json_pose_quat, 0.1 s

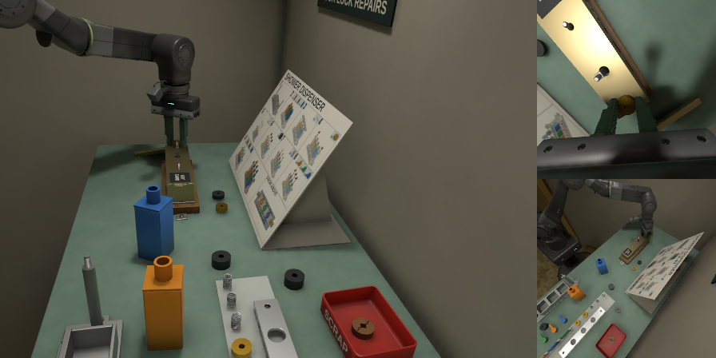R 596 402 86, 0 0 -100, -87 50 0, 25. Camera 551 -613 498, 25 86 -45, 97 -24 8
{"arm": {"position": [0.596, 0.402, 0.086], "rotation": [0.001, 0.502, -0.865, 0.001], "gripper": 0.025}}

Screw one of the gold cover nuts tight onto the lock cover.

{"arm": {"position": [0.596, 0.403, 0.085], "rotation": [0.002, 0.472, -0.882, 0.001], "gripper": 0.037}}
